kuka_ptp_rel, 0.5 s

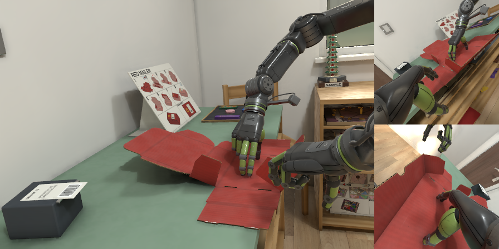R joints 76 26 -112 85 99 -25 -38, 463 -13 795, 9 1 -100, 10 99 2, 96, tips 15 -12 122, 24 106 124, 6 107 125, -10 40 66, -21 39 60. L joints -31 70 -9 128 29 -17 36, 332 235 848, 18 -31 -93, -88 37 -30, 77, tips 15 0 124, 24 -91 125, 6 -93 125, -10 -40 66, -21 -39 59. Torso joints 451. Base. Camera 327 802 1132, 35 -90 -25, -94 -34 -10

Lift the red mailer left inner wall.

R: SET_middle({middle_x 0.3, middle_y -1.1, middle_z 1.0})
L: PTP_REL {A1 -9.44, A2 -13.55, A3 2.89, A4 -16.27, A5 -12.63, A6 25.01, A7 -8.16}
L: GRIP(71.6)
L: SET_thumb({thumb_x 0.2, thumb_y -2.9, thumb_z 0.1})
L: SET_index({index_x 0.0, index_y 0.9, index_z 0.0})
L: SET_middle({middle_x 0.0, middle_y 1.5, middle_z 0.1})
